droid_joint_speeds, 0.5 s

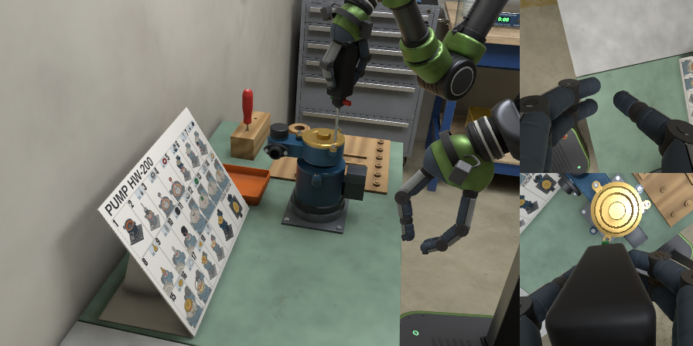R joints -33 23 123 3 -105 168, 491 33 362, 7 -7 -99, -72 -70 0, 36, tips 0 -27 145, 12 26 146, -12 27 146. L joints 50 -6 138 43 -92 115, 399 458 293, 34 25 -91, 87 -45 20, 13, tips 0 15 145, 12 -14 147, -12 -15 147. Torso joints 723. Base. Camera 590 1042 740, 5 -85 -52, -100 -7 2

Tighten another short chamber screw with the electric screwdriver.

[0.00, -0.07, -0.02, -0.02, 0.10, 0.00, 0.83, 0.000, 0.000, 0.000, 0.000, 0.000, 0.000, 0.000, 0.000, 0.000, -0.01, 0.00, -0.01, 0.00, 0.00, 0.00, 0.90, 0.000, 0.000, 0.000, 0.000, 0.000, 0.000, 0.000, 0.000, 0.000, 0.000, 0.000, 0.000, 0.000]
